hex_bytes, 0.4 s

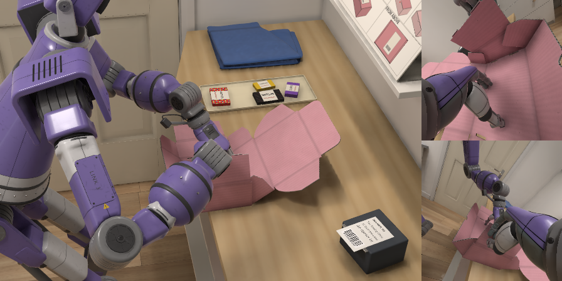R -17 1135 1325, -1 97 23, -5 -23 97, 6, tips 16 40 121, 20 61 124, 4 62 124, -13 66 122. L 17 1256 1489, 11 99 9, -68 1 73, 83, tips 15 3 124, 21 -96 126, 4 -96 125, -12 -97 122. Base. Camera 2023, 0 61 79, 100 0 0

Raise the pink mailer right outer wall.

7A45356D481C7AA969C208008008008008008008068008018008008008008008008008008004968008008007F48027F9800800800800800800800800800
